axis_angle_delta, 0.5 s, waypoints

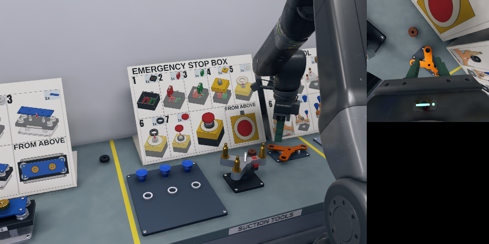R 444 -379 70, 0 0 -100, 49 -87 1, 43. Base. Camera 8 401 548, 67 -59 -46, -67 -75 -1

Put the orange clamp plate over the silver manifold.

position: -0.2 -0.3 -4.3; rotation: 0.69 0.72 0.05 0.3; gripper: 3.7
